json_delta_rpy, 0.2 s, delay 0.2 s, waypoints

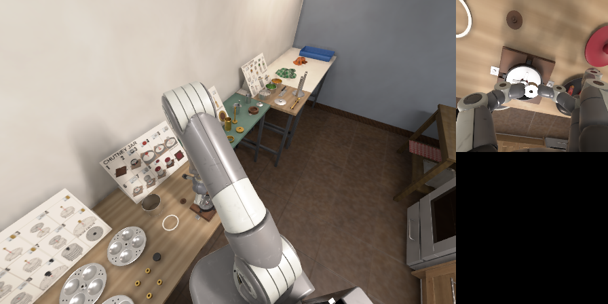R 519 16 88, 9 0 -100, 69 -72 6, 18, tips 0 -23 157, 30 103 173, 0 18 160, -30 98 176. Base. Camera 11 122 975, 61 -30 -74, -44 -90 0

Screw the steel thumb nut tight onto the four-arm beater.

{"arm": {"position": {"x": -21.0, "y": -1.0, "z": -24.6}, "rotation": {"roll": -0.7, "pitch": 5.4, "yaw": 1.0}, "grip": 0.02, "thumb": {"thumb_x": 0.0, "thumb_y": 6.0, "thumb_z": -3.4}, "index": {"index_x": 0.0, "index_y": 4.9, "index_z": -3.3}, "middle": {"middle_x": 0.0, "middle_y": -9.4, "middle_z": -5.4}, "ring": {"ring_x": 0.0, "ring_y": -0.4, "ring_z": 0.2}}, "base": {"forward": 0.3, "left": 0.0, "turn_left": 0.0}}
